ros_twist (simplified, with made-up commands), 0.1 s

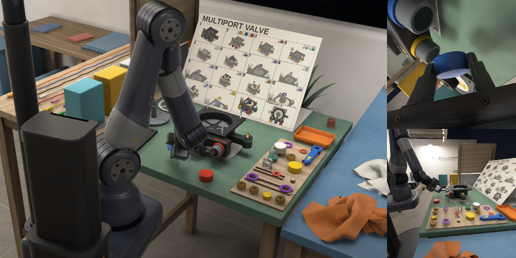R 378 -53 64, 64 45 -62, -65 -10 -75, 44. Base. Camera -908 -519 870, 84 27 -48, 32 -95 4

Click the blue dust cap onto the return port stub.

twist: {linear: {x: 0.001, y: -0.126, z: 0.002}, angular: {x: -1.36, y: -1.14, z: 0.75}}
gripper: {position: 0.034}
cmd_vel: {linear: {x: 0.000, y: 0.000}, angular: {z: 0.00}}
